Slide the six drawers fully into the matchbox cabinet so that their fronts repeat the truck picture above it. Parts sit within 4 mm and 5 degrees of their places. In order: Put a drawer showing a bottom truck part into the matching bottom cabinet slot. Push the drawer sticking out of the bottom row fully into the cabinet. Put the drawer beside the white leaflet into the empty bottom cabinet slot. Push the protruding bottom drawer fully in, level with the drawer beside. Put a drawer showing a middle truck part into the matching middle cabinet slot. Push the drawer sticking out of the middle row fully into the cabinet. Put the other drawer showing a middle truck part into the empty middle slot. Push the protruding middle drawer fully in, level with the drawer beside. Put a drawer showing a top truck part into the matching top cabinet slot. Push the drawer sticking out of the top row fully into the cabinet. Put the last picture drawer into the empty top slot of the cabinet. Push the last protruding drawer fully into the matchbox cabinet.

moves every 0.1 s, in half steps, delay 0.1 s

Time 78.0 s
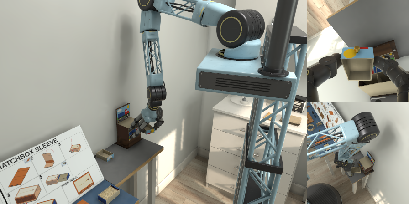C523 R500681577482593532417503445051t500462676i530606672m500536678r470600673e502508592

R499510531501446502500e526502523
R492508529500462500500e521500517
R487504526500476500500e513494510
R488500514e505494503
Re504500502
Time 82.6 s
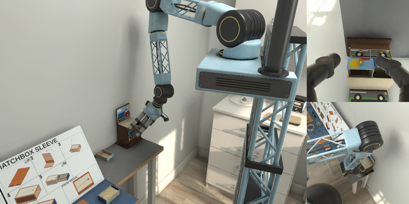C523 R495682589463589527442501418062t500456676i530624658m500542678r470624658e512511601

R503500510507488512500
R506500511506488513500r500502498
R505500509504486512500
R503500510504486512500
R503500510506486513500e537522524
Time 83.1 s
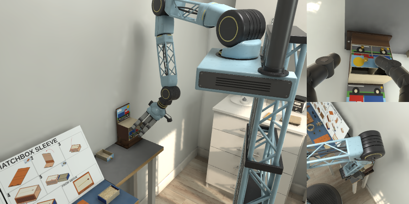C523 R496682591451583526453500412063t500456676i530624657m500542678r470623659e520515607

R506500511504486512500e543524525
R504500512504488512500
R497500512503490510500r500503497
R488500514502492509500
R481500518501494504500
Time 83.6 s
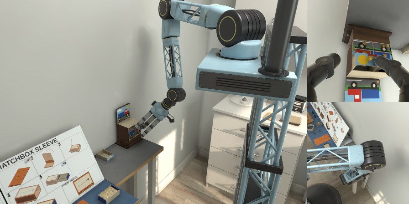C523 R495682594442578523462499408063t500456676i530624657m500542678r470623659e527519612

R475500520
R472498519
R472498519
R480500513e500494500
R487500510
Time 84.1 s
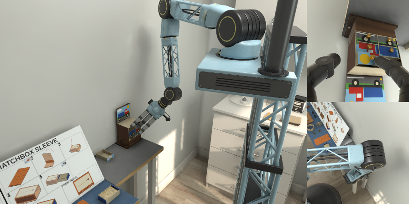C523 R489682599440577522464499407063t500456676i530624657m500542678r470622659e526517611

R492500509
R492498506
R494498502
hold
R497500502
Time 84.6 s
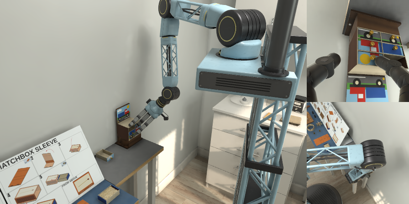C523 R487682600440577522464498407063t500456676i530624657m500542678r470622659e526517611

hold
hold
Re477500487
R497500500e459500477
R496502498e448502470
Re446502466
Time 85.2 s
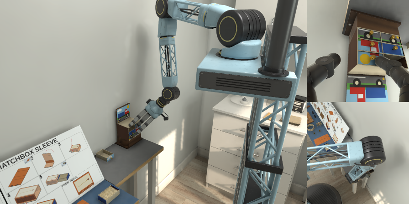C523 R487682600440577522464498407062t500456676i530624657m500542678r470622659e520517607

Re443500463
R500500500e445502462
R499502498m500500501e447506462
Re449508461
Re447504458
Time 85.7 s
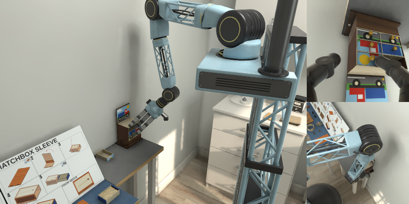C523 R487682601440577522464498407063t500456676i530624657m500543678r470622659e506518598

R500502500e449508458
Re451512457
R502502499e453514456
R500502497499500498500e454514455
R500502497e452510452
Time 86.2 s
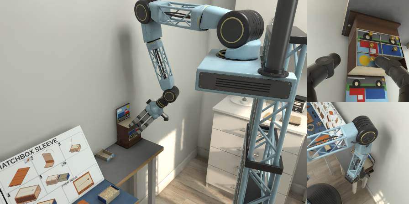C523 R487682601440577522464498407063t500456676i530624657m500542679r470622659e494520587

Rm500500499e453514450
R502502499e457518452
Re459520451
R507500492502502499500e465518456
R518498481500506497500e478506472
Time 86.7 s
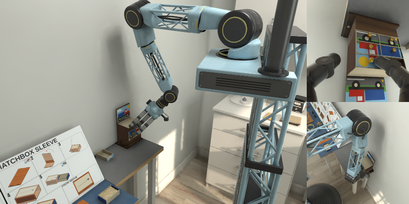C523 R487682600440577522464498407063t500456676i530624657m500542678r470622659e483525574

R524498469497516492500
R511496459492534486500
R497492454485550478500
R484488451483556475500
R481488454479558476500
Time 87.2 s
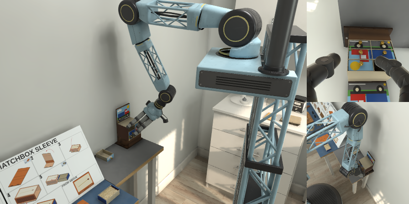C523 R489681590460586531435497424063t500456676i530624657m500542678r470622659e478514565

R481488456475558479500
R481486459472558481500
R478486459472560484500
R479486460470560488500
R481488459468558492500
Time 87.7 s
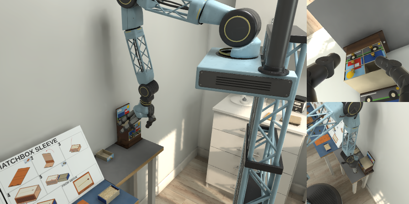C523 R485678577490597521403496476063t500456676i530625657m500542678r470622659e479498560

R482488464468558495500
R483488465466558499500
R482488464467558503500
R484488464468560508500
R484488464467560510500
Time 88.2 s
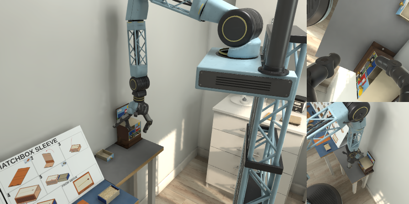C523 R482676567494600500404495526063t500456676i530625657m500542678r470622659e491493576

R486488466470558514500
R487488467472556517500e611526609
R488488466478552520500e609536600
R488490466480552523500e610548594
R486492466483554526500e608564588
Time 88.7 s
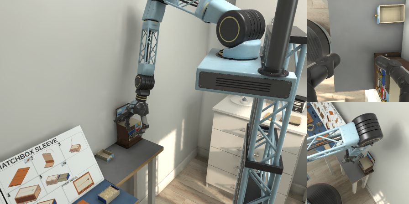C523 R479674557476596486430493571063t500456676i530625657m500542678r470622659e516499601

R484496464485558530500e608588583
R480498465488560533500e604606574
R477504465488560533500e576616552
R472512468489560534500e534620524
R465524472490560533500
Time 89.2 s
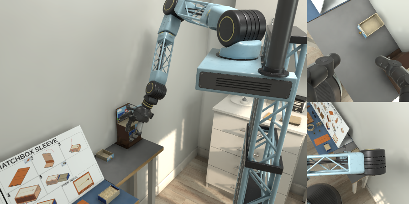C523 R473675547447585497479490597063t500456676i530625657m500542678r470622659e533524615

R451542480493558533500e459628477
R441558490496556531500e408612445
R432570495502552529500e391606426
R434576501506548523500e395608412
R437572504509546524500e420608418
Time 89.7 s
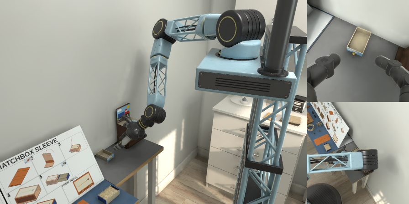C523 R457690546433569525528493596063t500456676i530625657m500542678r470622659e514554601

R438570505510544520500
R452556504510536515500
R468540505507524509500e478564453
R484520505505514506500e480530468
R491506502e488510484
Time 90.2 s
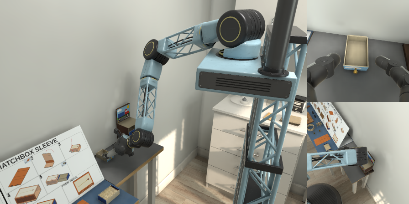C523 R446703547434559547554492584063t500456676i530625657m500542678r470622659e506574587

hold
hold
R511508494500498500500
R518516491500496500500e486502486
R509526498e468494472
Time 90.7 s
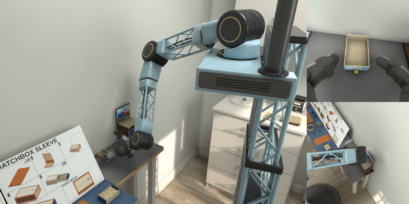C523 R447705546434558547553492584063t500456676i530625657m500542678r470622659e505575586

R491532507e475500474
R486532508
R492524506499500498500
R497512502
R498504501
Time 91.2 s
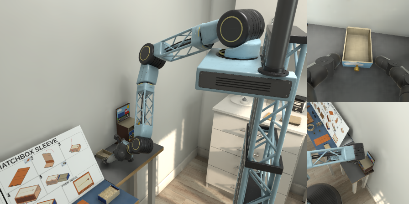C523 R445711548433558547553492585063t500456676i530625657m500542678r470622659e502577581

hold
Rt500501500m500499500r500502498
Rt500505500m500495500
R500500500
Rt500505500m500495500r500503497
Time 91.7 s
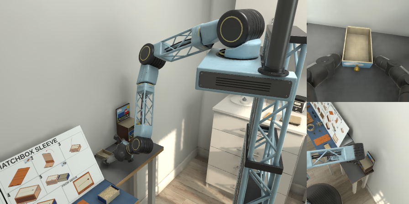C523 R445711548434559547553492585057t500459676i530625657m500539678r470621660e502577581

Rt500505500m500495500
Rt500505500m500495500
Rt500501500m500499500
Rt500503499i500496503m500494499r500502498
Rt500504499i500493506m500492498r500497502
Rt500505499i500492506m500491498r500495504
Ri500492506r500495504
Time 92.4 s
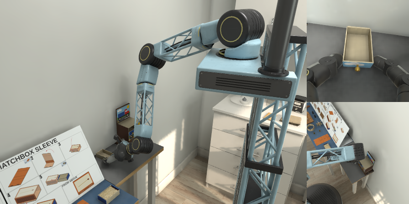C523 R445711548434559547553492585050t500462676i530620661m500536678r470617663e502577581

Ri500492506m500493499r500496503
Ri500492505r500496503
R499498498i500492505
R503482498i500492505
R509462495
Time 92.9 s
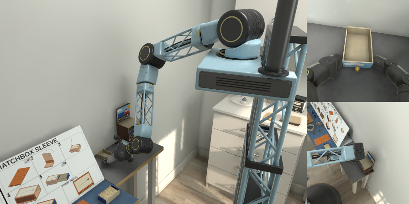C523 R446711548434559547553491585050t500462676i530608669m500536678r470612667e501576582

R527444489i500495503
R551440480i500495503r500501499
R573448473
R592460471501502502500
R601466479
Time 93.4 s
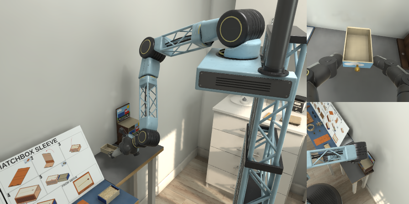C523 R458697543434559546552492585050t500462676i530600674m500536678r470608671e504570587

R602468494502504503500
R596470521
R588472548502504503500
R577474572502506503500
R568478584502506503500
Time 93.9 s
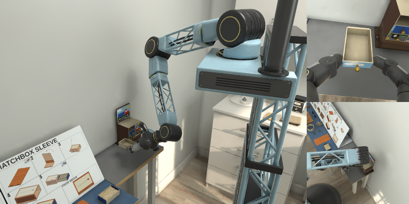C523 R485687550434557549556492583050t500462676i530600674m500536678r470607671e513567596

R560480585501506502500
R550482580501504502500
R524488563
R498494542503502500500
R489496521
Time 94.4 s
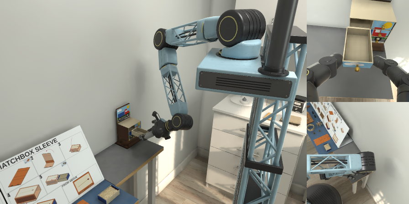C523 R495683568435556551558493581050t500462676i530600674m500536678r470607671e521557605

R495498507500502500500
hold
hold
R499500498
R496500498
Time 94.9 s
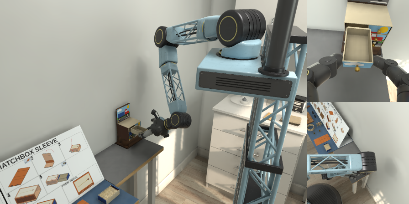C523 R494683570435556552559492581050t500462676i530600674m500536678r470607671e521556605

R492500499
R488498501502502499500
R488498504
R491500505500500500500
R492500506
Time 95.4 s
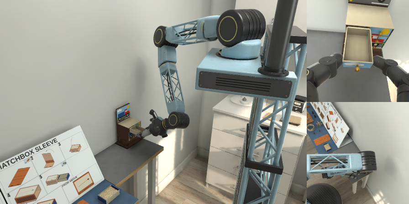C523 R491683570436556553559491580050t500462676i530600674m500536678r470607671e520556605

R491500507
R489500506
R492500503
hold
hold
